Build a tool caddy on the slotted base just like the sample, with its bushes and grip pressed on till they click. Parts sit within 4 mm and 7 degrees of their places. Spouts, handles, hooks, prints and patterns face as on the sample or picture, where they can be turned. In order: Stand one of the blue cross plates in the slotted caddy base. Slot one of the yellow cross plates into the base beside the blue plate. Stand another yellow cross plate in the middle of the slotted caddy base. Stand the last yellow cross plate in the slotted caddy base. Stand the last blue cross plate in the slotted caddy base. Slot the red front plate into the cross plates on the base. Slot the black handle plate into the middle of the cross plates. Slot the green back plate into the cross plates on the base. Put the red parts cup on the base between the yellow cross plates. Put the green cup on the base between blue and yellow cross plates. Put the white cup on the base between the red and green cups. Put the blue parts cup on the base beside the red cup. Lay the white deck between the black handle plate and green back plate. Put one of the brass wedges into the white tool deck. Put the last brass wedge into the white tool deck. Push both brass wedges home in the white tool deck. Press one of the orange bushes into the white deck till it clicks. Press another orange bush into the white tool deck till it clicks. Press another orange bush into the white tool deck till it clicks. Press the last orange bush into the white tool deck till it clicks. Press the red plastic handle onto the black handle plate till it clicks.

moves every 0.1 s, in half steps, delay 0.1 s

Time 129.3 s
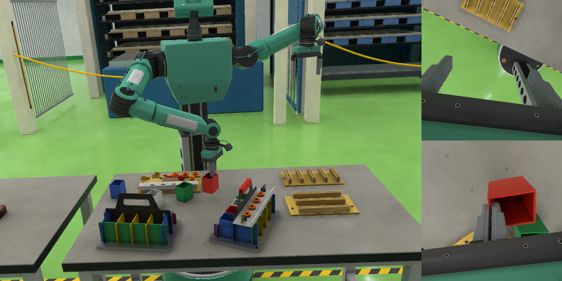C520 R494674621501600499452500412002e408582609 L605582673500600500403500478110e633532762

R422458452500490500500e423462508
R415468447500488500500e418464514
R411478445500488500500e422468518
R411484443502488500500
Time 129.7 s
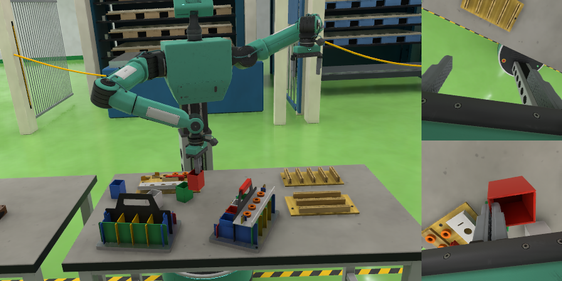C520 R474666607502600499460500408002e390574612 L605582673500600500403500478110e633532762

R411490443500488500500
R409492443500488500500
R409496445500488500500
R409500443500488500500
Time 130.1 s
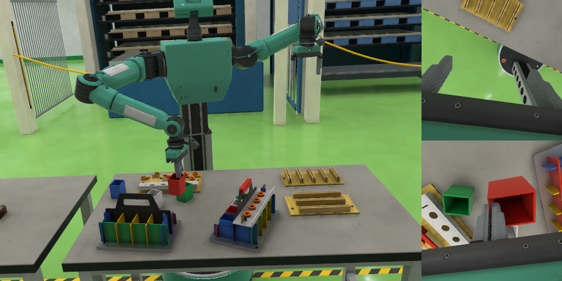C520 R454665594502600500469500405002e374571619 L605582673500600500403500477110e633533762

R411502443500488500500e455492526
R413504443498488500500e464490523
R411506443498488502500
R413508445500488500500
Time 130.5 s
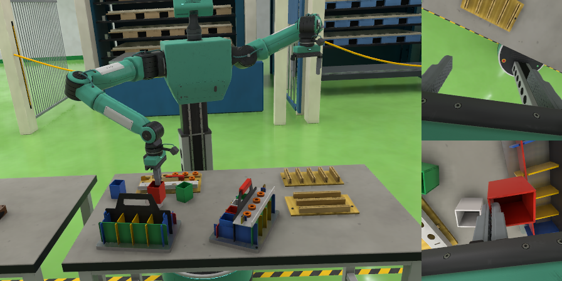C520 R437666582501600499477500403002e363570625 L605582673500600500403500478110e633532762

R423512450500490500500
R434512457498492500500
R455512471498494500500
R471512485500496500500
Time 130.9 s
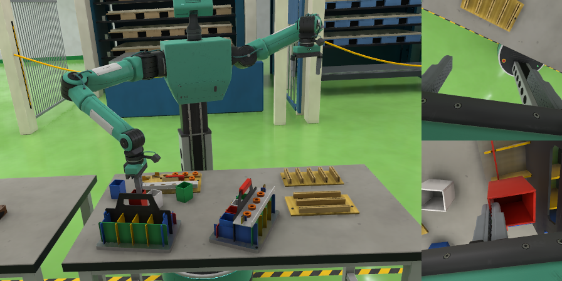C520 R423669573502600499483500401002e359571629 L605582673500600500403500478110e633532762

R486508495
hold
hold
hold
hold
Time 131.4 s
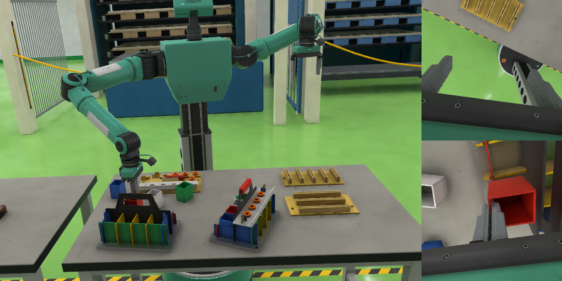C520 R421670572501600500484500401002e359572629 L605582673500600500403500478110e633532762

hold
hold
R502498502
hold
R500498502
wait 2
R497508494496498502500
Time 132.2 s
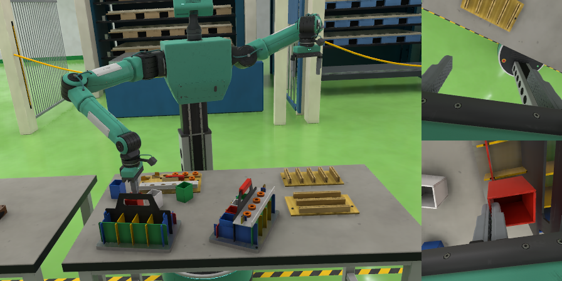C520 R421670572501600499484500401002e359572628 L605582673500600500403500478110e633532762

R495520485494498503500
R497526490496498504500
R498528498498500502500
R498536502
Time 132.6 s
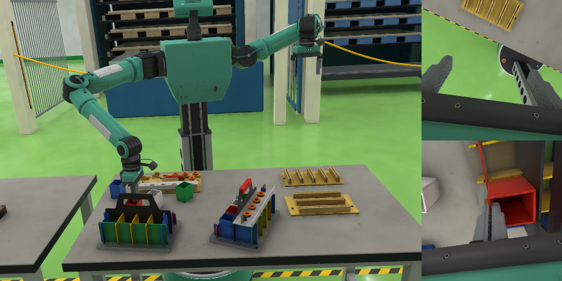C520 R421677569499600496485496401002e361575627 L605582673500600500403500478110e633532762

R498542502
R498540502e517516490
R500532500
R500516502
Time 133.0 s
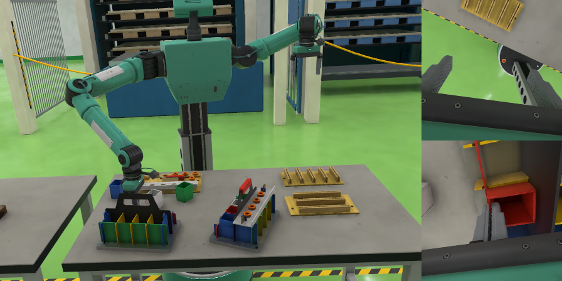C520 R421685569499600496485496401002e364578625 L605582673500600500403500477110e633532762

hold
hold
hold
R498498502500500500513
hold
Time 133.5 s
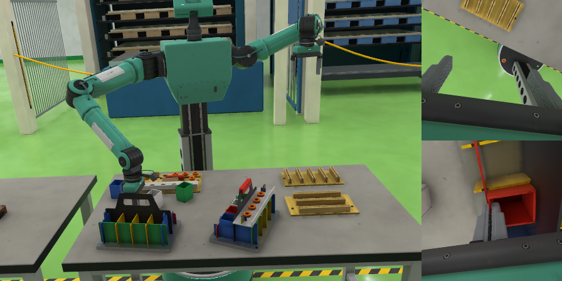C520 R421685569499600496485496401003e364578625 L605582673500600500403500478110e633532762

hold
hold
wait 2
R500480502
R502462504
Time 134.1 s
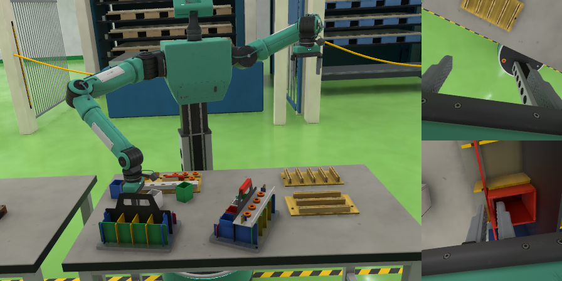C520 R421685570499600496485496401015e364578626 L605582673500600500403500477110e633532762

R510458517500504500500
R523462532500508500500
R541470552500512500500
R555478570500516500500
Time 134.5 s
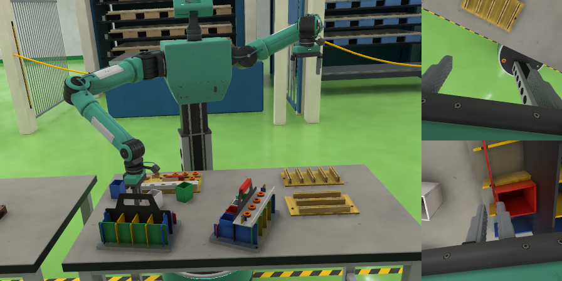C520 R426676576499600496480496402015e361574627 L605582673500600500403500478110e633532762

R562486581500520498500e509494493
R564494583502520498511
R564500583502520500500
R562502581502520500500
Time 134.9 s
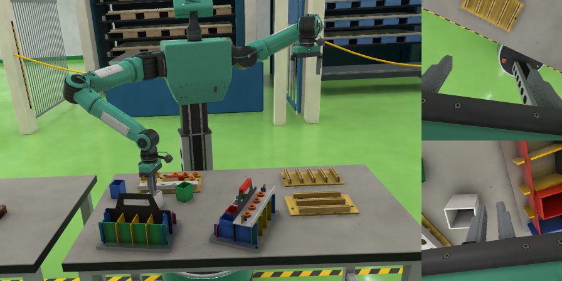C520 R439674592500600497467497406026e364574625 L605582673500600500403500477110e633532762

R564504581500520498500
R562506583500520500500
R562508583502520500500e549520475
R562510581502518498500
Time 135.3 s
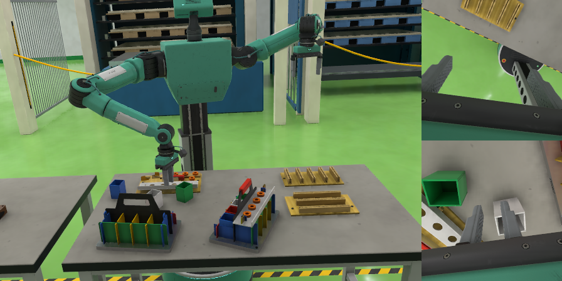C520 R453676610499600498453498412026e372578620 L605582673500600500403500477110e633532762

R555510570500516498500
R546508561500516500500
R532506543500512500500
R519504528500506498500
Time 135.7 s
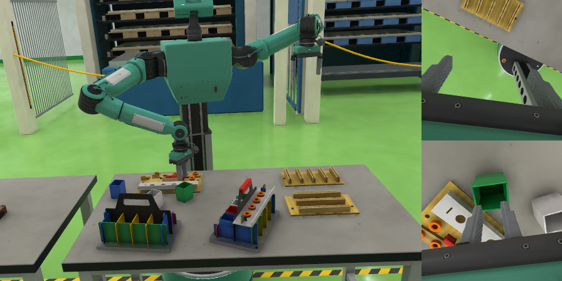C520 R465678624499600498442498418026e381584617 L605582673500600500403500478110e633532762

R509502515
hold
hold
hold
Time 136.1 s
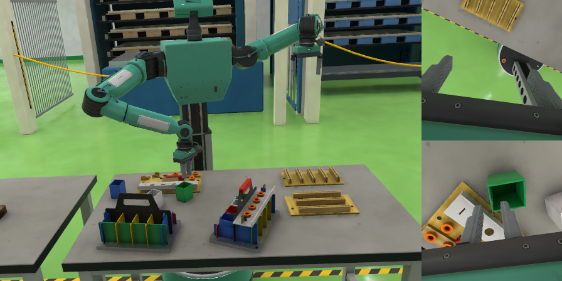C520 R467678627500600498441499419026e383585617 L605582673500600500403500478110e633532762

hold
hold
R496498500
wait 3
R500516502502502500500
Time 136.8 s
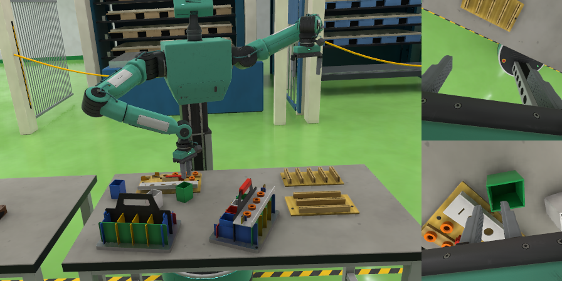C520 R467678627500600498441499419026e382585617 L605582673500600500403500477110e633532762

R502530504
R502536504e514516497
R502536502
R500532502
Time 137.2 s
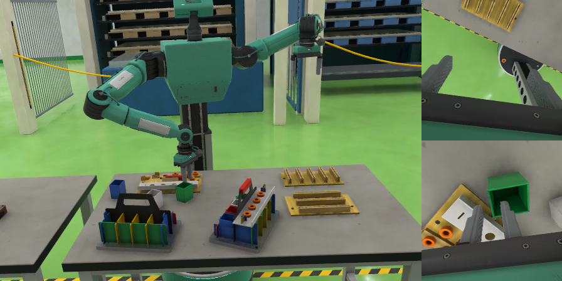C520 R468685627500600499440500420026e385589617 L605582673500600500403500477110e633532762

R498524502
hold
R498502502
R498500502500500500474
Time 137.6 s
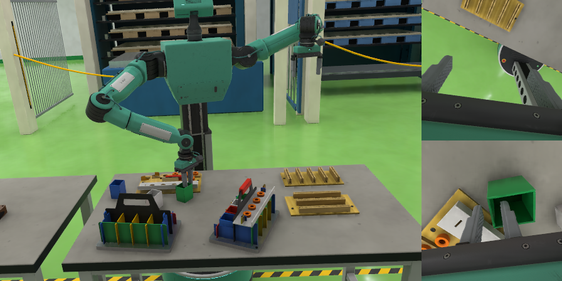C520 R468689627500600499440500420026e386591617 L605582673500600500403500477110e633532762

hold
R498498502
hold
hold
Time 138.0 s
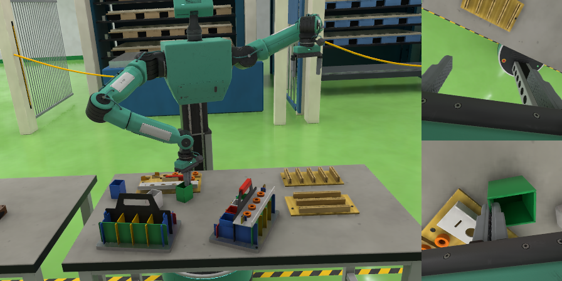C520 R468690627500600500440500420002e386591617 L605582673500600500403500477110e633532762

hold
R498478502
R498456502
R498446500
R496444496500498500500
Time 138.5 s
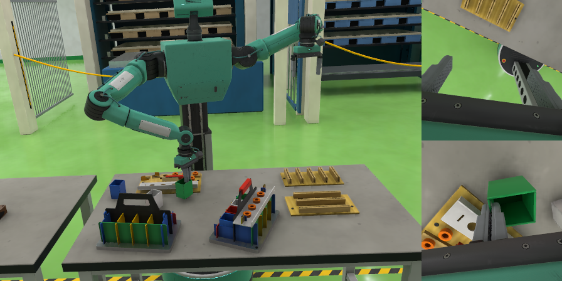C520 R468682627500600499440499420002e384587617 L605582673500600500403500477110e633532762

R488448477502494500500e484460498
R482454454500488500500e480456500
R475462429500484500500e476458504
R470470415500480500500e475464506
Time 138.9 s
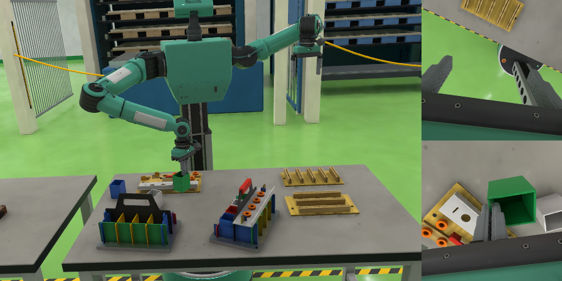C520 R465672617500600500447500415002e379579617 L605582673500600500403500478110e633532762

R467478408500478500500e479472506
R465484406500478500500e485478505
R465488404500478500500
R467492404500476500500
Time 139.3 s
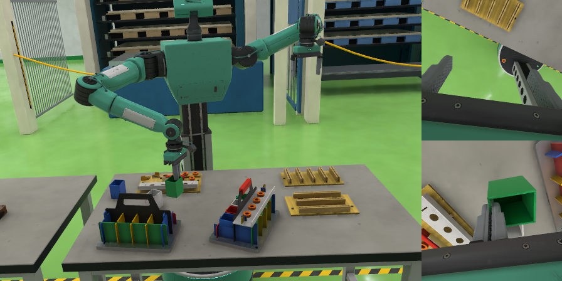C520 R457668596500600500462500407002e376573618 L605582673500600500403500477110e633532762

R467494404500476500500
R467498408498478500500
R472502419498480500500
R476506433500484500500
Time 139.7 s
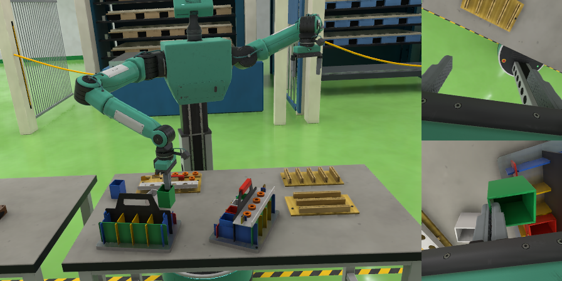C520 R451668575500600500478500402002e377574618 L605582673500600500403500478110e633532762

R482510454500488500500
R489512473498492500500
R493506489
hold
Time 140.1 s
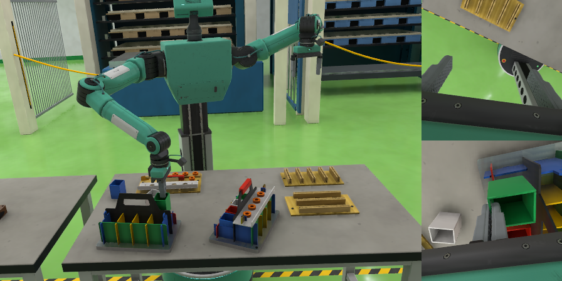C520 R448670568500600500485500401002e379576617 L605582673500600500403500478110e633533762

R500498502
hold
hold
R498498502
R498504498498500500500
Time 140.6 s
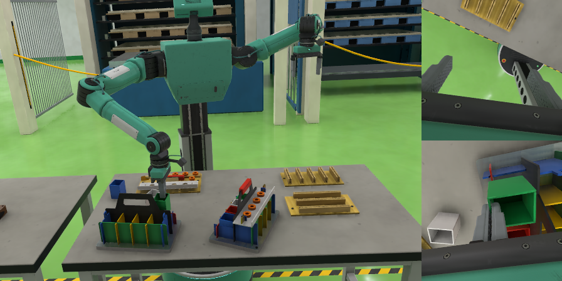C520 R448670568500600500485500401002e379576617 L605582673500600500403500478110e633532762

R497514490496500500500
R499524488494498499500
R499528494
R498532502e517514494
